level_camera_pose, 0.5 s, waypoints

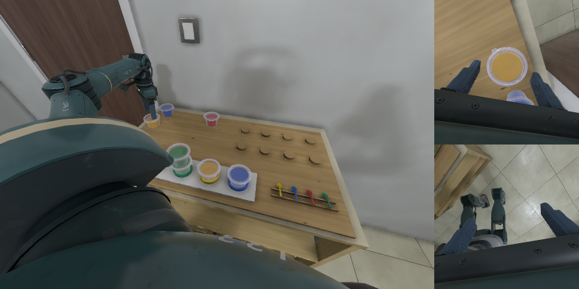R 366 129 -93, 0 100 0, 71 0 -71, 110. L -311 379 626, -8 99 -7, -61 0 79, 85. Base. Head 45 43. Camera 466, 0 68 73, 100 0 0
R591532227500600500571500429110 L422595406492599493439500579085 B500500500 E500500

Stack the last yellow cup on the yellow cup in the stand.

L422601407492599494439500579085
